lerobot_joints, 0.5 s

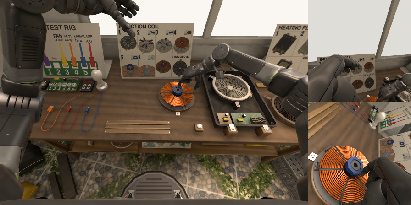R joints 79 37 -88 65 117 -60 -65, 562 -179 71, 0 1 -100, 16 99 1, 43, tips 15 8 124, 13 88 125, 7 43 74, -10 40 66, -21 39 59. L joints 68 29 -26 114 61 -86 71, 492 60 421, 9 -73 -68, -99 1 -14, 96, tips 15 12 123, 21 -106 124, 4 -106 125, -13 -107 122, -28 -104 102. Torso joints 303. Base. Head 0 52. Camera 85 0 584, 59 0 -81, 0 -100 0
{"right_j1.pos": 78.9, "right_j2.pos": 37.5, "right_j3.pos": -88.3, "right_j4.pos": 64.8, "right_j5.pos": 117.3, "right_j6.pos": -60.0, "right_j7.pos": -65.4, "right_grip.pos": 45, "right_thumb_x.pos": 15.3, "right_thumb_y.pos": 7.8, "right_thumb_z.pos": 124.4, "right_index_x.pos": 12.8, "right_index_y.pos": 88.3, "right_index_z.pos": 124.6, "right_middle_x.pos": 6.5, "right_middle_y.pos": 43.3, "right_middle_z.pos": 74.2, "right_ring_x.pos": -9.8, "right_ring_y.pos": 40.2, "right_ring_z.pos": 65.7, "right_little_x.pos": -21.4, "right_little_y.pos": 39.2, "right_little_z.pos": 59.4, "left_j1.pos": 68.3, "left_j2.pos": 28.5, "left_j3.pos": -26.1, "left_j4.pos": 113.6, "left_j5.pos": 60.7, "left_j6.pos": -85.9, "left_j7.pos": 70.9, "left_grip.pos": 100, "left_thumb_x.pos": 15.0, "left_thumb_y.pos": 12.0, "left_thumb_z.pos": 123.1, "left_index_x.pos": 21.1, "left_index_y.pos": -105.6, "left_index_z.pos": 124.2, "left_middle_x.pos": 4.0, "left_middle_y.pos": -106.2, "left_middle_z.pos": 125.3, "left_ring_x.pos": -12.6, "left_ring_y.pos": -106.9, "left_ring_z.pos": 121.5, "left_little_x.pos": -28.1, "left_little_y.pos": -104.4, "left_little_z.pos": 102.2, "t1.pos": 302.9, "forward.pos": 0.0, "left.pos": 0.0, "turn_left.pos": 0.0, "pan.pos": 0.0, "tilt.pos": 51.9}

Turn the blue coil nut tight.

{"right_j1.pos": 79.0, "right_j2.pos": 41.7, "right_j3.pos": -90.3, "right_j4.pos": 73.9, "right_j5.pos": 117.8, "right_j6.pos": -60.4, "right_j7.pos": -67.8, "right_grip.pos": 42, "right_thumb_x.pos": 15.3, "right_thumb_y.pos": 7.9, "right_thumb_z.pos": 124.4, "right_index_x.pos": 14.7, "right_index_y.pos": 83.2, "right_index_z.pos": 125.2, "right_middle_x.pos": 6.6, "right_middle_y.pos": 43.3, "right_middle_z.pos": 74.3, "right_ring_x.pos": -9.8, "right_ring_y.pos": 40.3, "right_ring_z.pos": 65.8, "right_little_x.pos": -21.0, "right_little_y.pos": 39.0, "right_little_z.pos": 59.5, "left_j1.pos": 68.1, "left_j2.pos": 28.6, "left_j3.pos": -26.1, "left_j4.pos": 113.5, "left_j5.pos": 60.6, "left_j6.pos": -85.7, "left_j7.pos": 70.8, "left_grip.pos": 100, "left_thumb_x.pos": 15.0, "left_thumb_y.pos": 12.0, "left_thumb_z.pos": 123.1, "left_index_x.pos": 21.1, "left_index_y.pos": -105.6, "left_index_z.pos": 124.2, "left_middle_x.pos": 4.0, "left_middle_y.pos": -106.2, "left_middle_z.pos": 125.3, "left_ring_x.pos": -12.6, "left_ring_y.pos": -106.9, "left_ring_z.pos": 121.5, "left_little_x.pos": -28.2, "left_little_y.pos": -104.4, "left_little_z.pos": 102.2, "t1.pos": 304.0, "forward.pos": 0.0, "left.pos": -0.1, "turn_left.pos": 0.0, "pan.pos": 0.0, "tilt.pos": 51.9}
